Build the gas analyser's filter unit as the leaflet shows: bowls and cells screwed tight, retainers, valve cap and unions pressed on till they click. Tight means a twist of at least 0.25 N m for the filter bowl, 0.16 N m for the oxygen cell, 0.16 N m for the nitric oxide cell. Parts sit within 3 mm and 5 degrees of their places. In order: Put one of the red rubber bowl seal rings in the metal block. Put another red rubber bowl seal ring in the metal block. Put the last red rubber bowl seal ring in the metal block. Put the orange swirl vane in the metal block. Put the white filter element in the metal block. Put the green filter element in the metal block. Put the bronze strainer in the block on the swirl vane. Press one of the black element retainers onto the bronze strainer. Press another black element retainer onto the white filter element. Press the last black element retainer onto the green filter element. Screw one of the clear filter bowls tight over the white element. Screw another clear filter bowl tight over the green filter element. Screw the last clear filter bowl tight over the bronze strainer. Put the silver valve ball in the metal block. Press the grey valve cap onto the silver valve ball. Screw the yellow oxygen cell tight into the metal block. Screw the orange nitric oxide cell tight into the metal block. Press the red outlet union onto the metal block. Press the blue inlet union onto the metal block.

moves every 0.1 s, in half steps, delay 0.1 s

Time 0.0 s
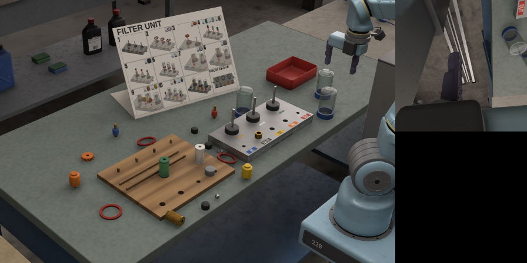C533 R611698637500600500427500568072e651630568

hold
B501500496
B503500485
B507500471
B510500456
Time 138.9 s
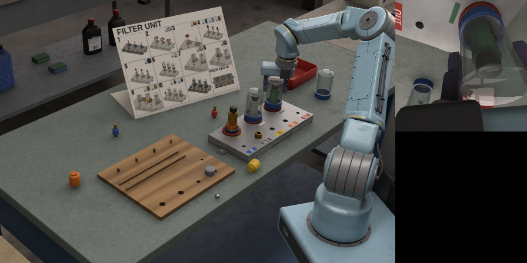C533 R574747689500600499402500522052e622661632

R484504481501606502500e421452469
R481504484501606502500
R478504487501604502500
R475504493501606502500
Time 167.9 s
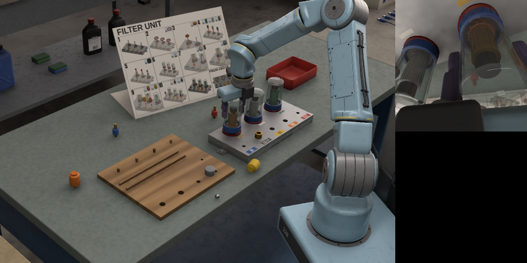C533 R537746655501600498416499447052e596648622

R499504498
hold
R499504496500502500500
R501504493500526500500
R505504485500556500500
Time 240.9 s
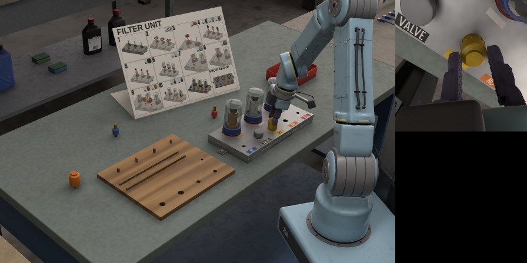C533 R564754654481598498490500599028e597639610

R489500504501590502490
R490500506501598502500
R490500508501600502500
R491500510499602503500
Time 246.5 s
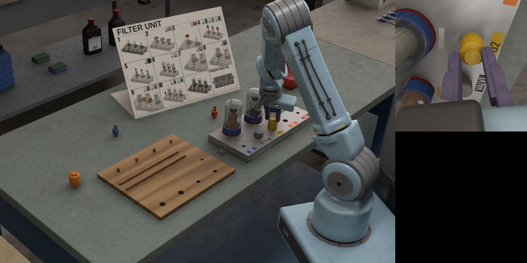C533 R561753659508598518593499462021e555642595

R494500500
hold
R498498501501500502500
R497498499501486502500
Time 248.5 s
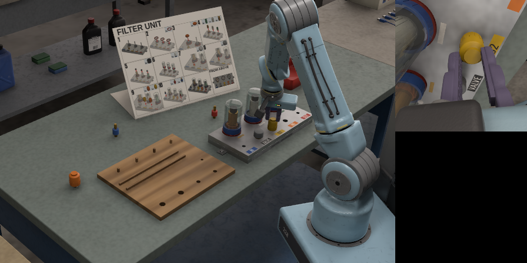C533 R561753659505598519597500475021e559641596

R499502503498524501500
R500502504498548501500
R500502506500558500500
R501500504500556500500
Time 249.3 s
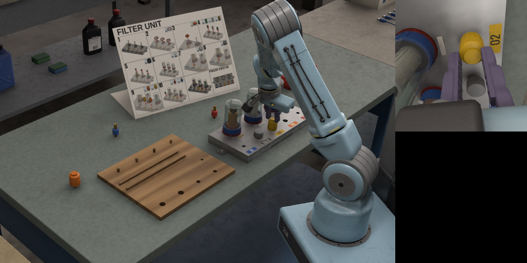C533 R562753660513598515577499437021e549646594

hold
R494498502500498500500
R496498501500492500500
R495500498500470500500
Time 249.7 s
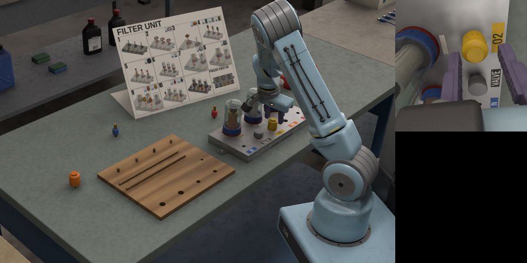C533 R561753660512598515578500438038e549646594

R493500494500444500500
R494500490500418500500
R495498487500400500500
R499498486500398500500
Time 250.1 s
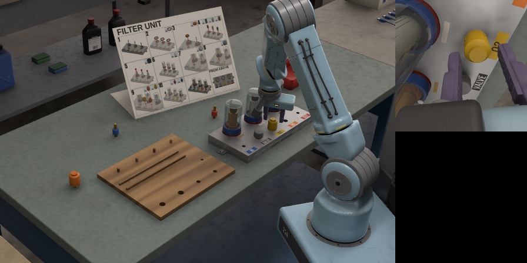C533 R560753659504598519598500482038e558641596

R501498487502398499500
R504498488502402499500
R506498487500406500500
R508500488500404500500
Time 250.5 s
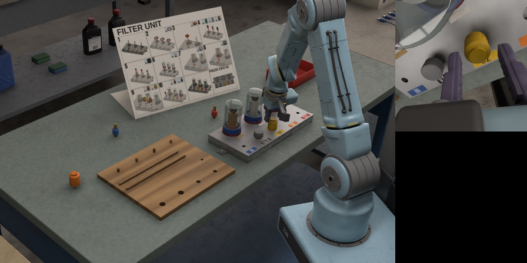C533 R560753656490598516584499554038e576637600

R512500491500400500500
R512500493499404498500
R511500496499418498500
R507502497500440500496
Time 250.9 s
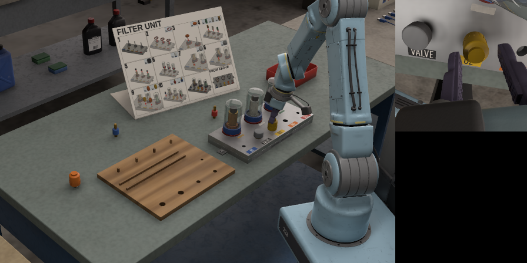C533 R562753654482598505528500596038e590637605

R505500502501470502500
R501500504500492500484
hold
R499500503500514500500
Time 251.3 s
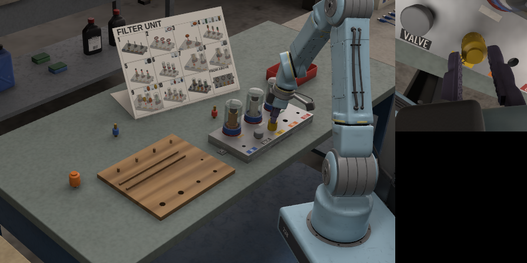C533 R563753654481598502507500600023e594638607

R496500500498542501500
R492500501498570501500
R490500502501590502500
R491500504501598502500
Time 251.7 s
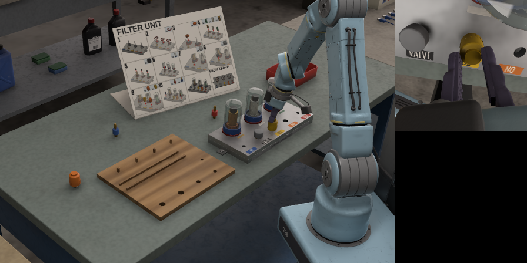C533 R562753655483598508543500590021e590637606

R493502505498598501500
R493502505498598501500
R494502507498598501500
R496500506498598501500
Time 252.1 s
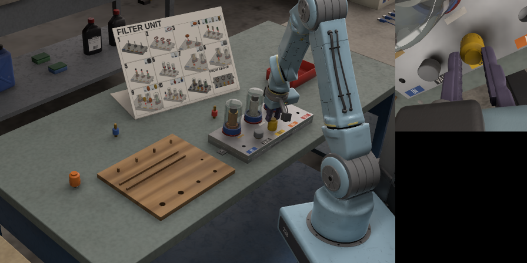C533 R561753657493598518592500539022e577637600

R496500506498592501500
R496500506500576500500
R497500503500548500500
R496500500500520500500
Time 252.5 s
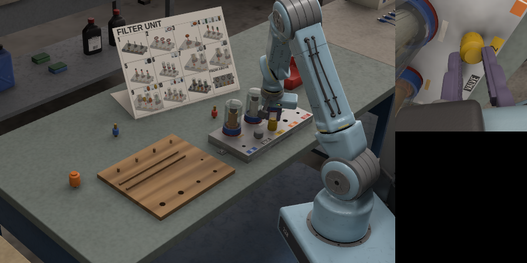C533 R561753659505598519598499480022e561640596

hold
R496500500
R496500500499500503517
hold
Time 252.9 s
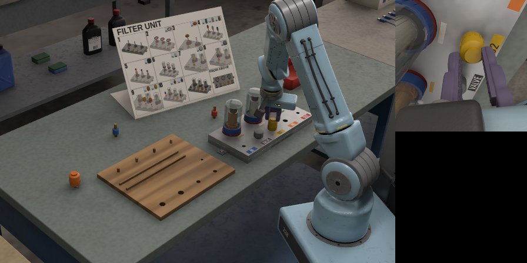C533 R561753659505598519597499475022e559641596

R496500500
R498500501500500500500
R496498501500496500500
R497498497500476500500
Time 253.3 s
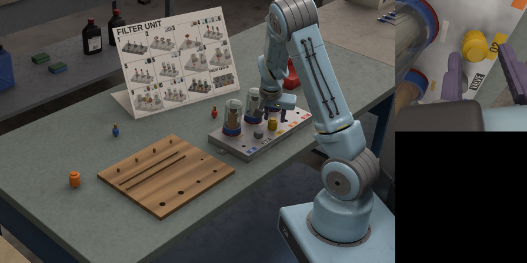C533 R560753659505598518597500476039e559641596

R497500493502450499500
R499500492502426499500
R499500487500410500500
R504498488500406500500
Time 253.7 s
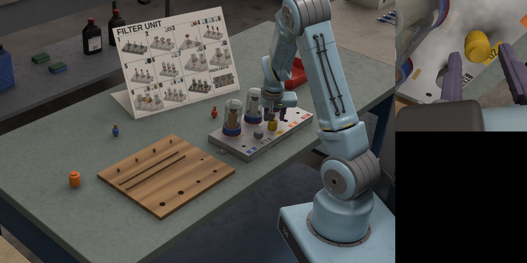C533 R559753657497598519598500518039e567638597

R506498487500404500500
R508500488502404499500
R511500489502402499500
R512500491499404498500
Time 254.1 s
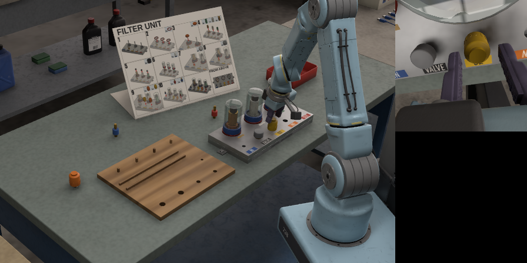C533 R561753655485598512562500579039e583636602

R511500496499414498500
R510500498500432500496
R505500502500464500500
R501500504500490500482
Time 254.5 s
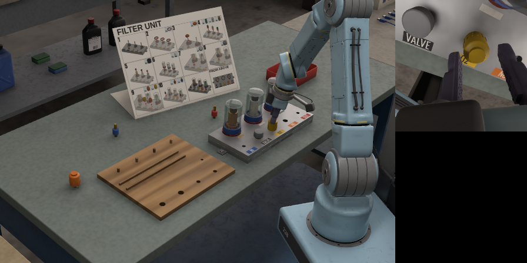C533 R563753654481598502509500600035e593637607

R499500503
R501500504500510500500
R498500501498536501500
R494500500499564503500
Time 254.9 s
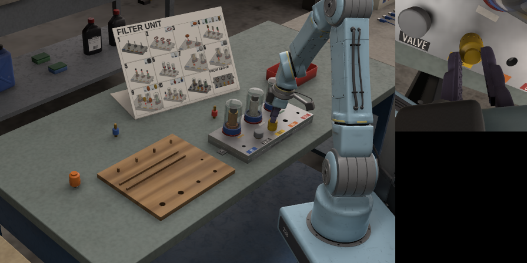C533 R563753655481598503513500599021e594638607

R492500501501586502500
R491500504500600500500
R491500506498600501500
R493500505498598501500
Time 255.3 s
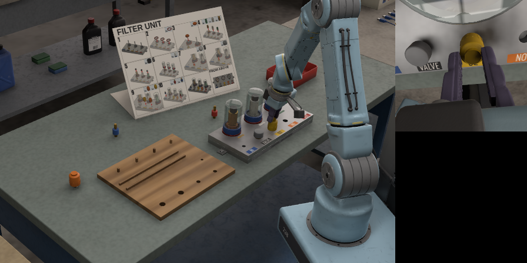C533 R561753656486598514570500572022e585636603

R496502506498598501500
R497502508498598501500
R499502507500592500500
R499500507500582500500
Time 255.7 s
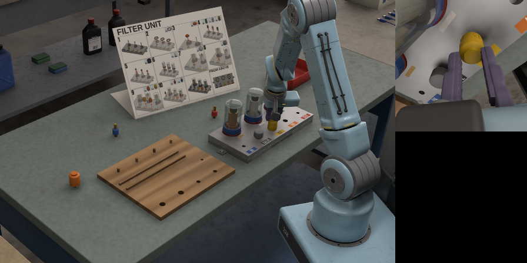C533 R561753658498598519600500508021e570638599

R498500505500558500500
R499500503500526500500
hold
hold
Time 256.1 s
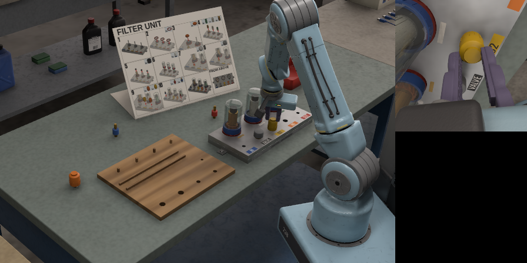C533 R561753659505598519597500475021e560640596

R496500501500500500518
hold
R496498500500498500500
R496498500500492500500
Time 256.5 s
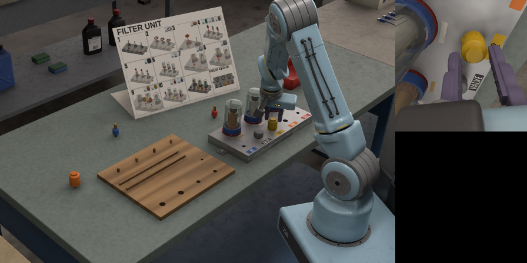C533 R561753659505598518597500475035e559641596

R495500498500470500500
R495500493500446500500
R500498489500424500500
R501500487500408500500
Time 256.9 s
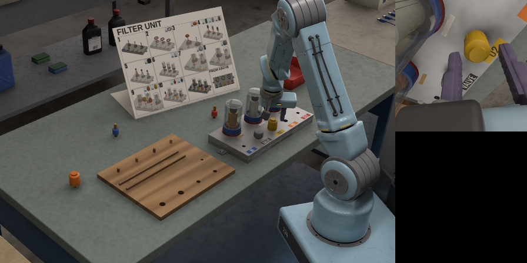C533 R560753658500598519600500505039e564639597

R502500488500404500500
R506498487500404500500
R508498488500404500500
R512500491500402500500
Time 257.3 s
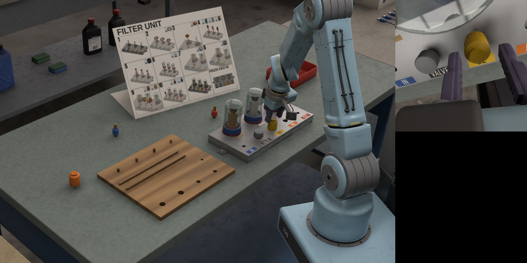C533 R561753655487598513572500569039e580636601

R512500493500406500500
R513500495500416500500
R507502497500440500496
R503502503500470500500
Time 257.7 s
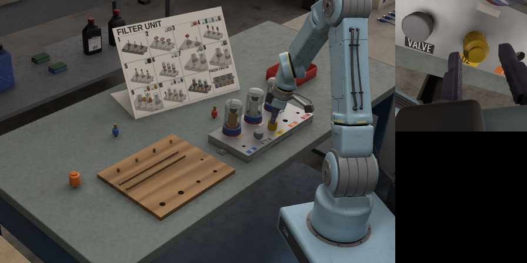C533 R563753654481598503515500599039e592637606

R501500504500492500481
R501500504
R499500503500516500500
R496500500500542500500
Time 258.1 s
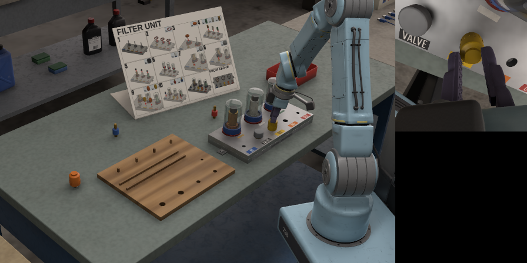C533 R563753655481598502508500600021e594638608

R494500500501568502500
R492500501499590503500
R493500503498600501500
R493500505498598501500
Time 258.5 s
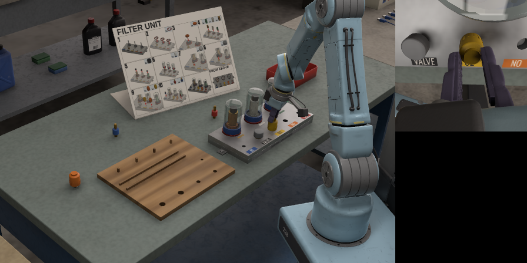C533 R562753656484598511559500581021e588636604

R493500505500596500500
R496500506498600501500
R497502508498600501500
R499502507500590500500
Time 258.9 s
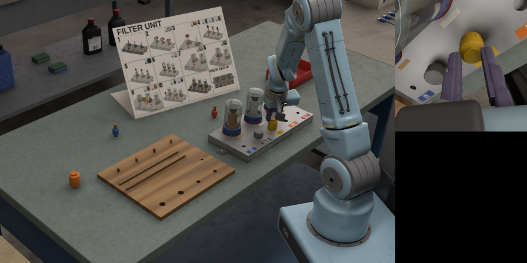C533 R561753658496598518598500521021e573637599

R499500507500576500500
R498500505500550500500
hold
hold
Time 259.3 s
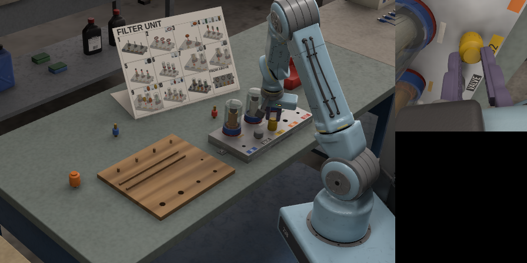C533 R561753659505598519597500476021e560640596

hold
R497500499500502500518
R496500500
R494500502501498502500
R496498501501492502500
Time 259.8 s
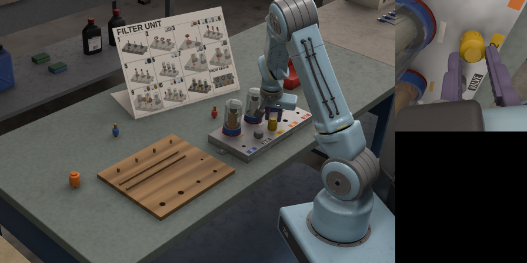C533 R561753659505598518597499475031e559641596

R497498497500470500500
R494500491500444500500
R498500490500424500500
R499498487500410500500
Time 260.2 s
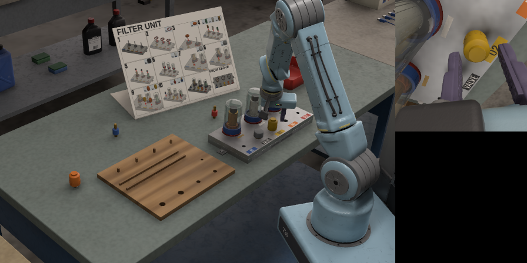C533 R560753658500598519600500498039e565639597

R502498488502406499500
R506500489502406499500
R508500488499404498500
R511500489499400498500
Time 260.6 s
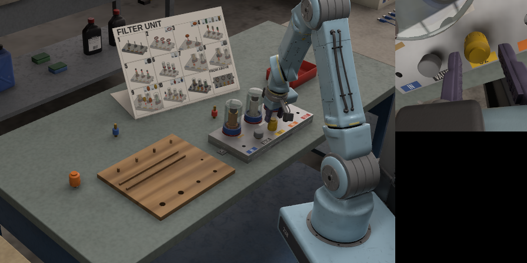C533 R560753655488598515578500562039e580636601

R512500493500404500500
R511500496500418500500
R508500499500440500496
R505500502500472500500
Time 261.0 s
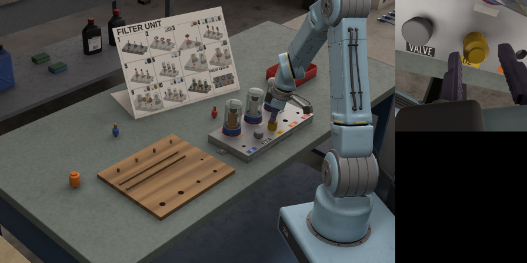C533 R563753654482598504520500598039e592637606

R501500504500494500482
hold
R499500503500514500500
R496500501498542501500
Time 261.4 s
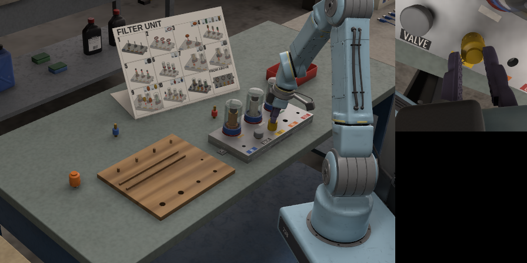C533 R563753655481598502507499600022e594638607

R494500500498570501500
R493500503501590502500
R491500504501598502500
R493500505500598500500
